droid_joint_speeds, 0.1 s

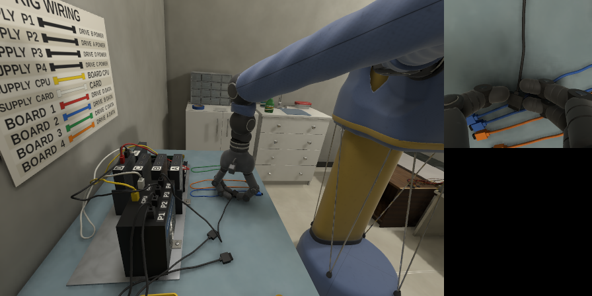R joints 98 31 110 117 67 -7 -121, 240 -797 804, 5 -2 -100, -42 -91 0, 17, tips 0 -24 159, 15 12 160, -15 19 160. Torso joints 688. Base. Camera 787 -902 1231, -91 9 -41, 7 100 7

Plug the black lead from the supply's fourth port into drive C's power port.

[0.00, 0.00, 0.00, 0.00, 0.00, 0.00, 0.00, 0.90, 0.000, 0.000, 0.000, 0.000, -0.014, 0.001, 0.000, 0.000, 0.000, 0.000, 0.000, 0.000, 0.00]
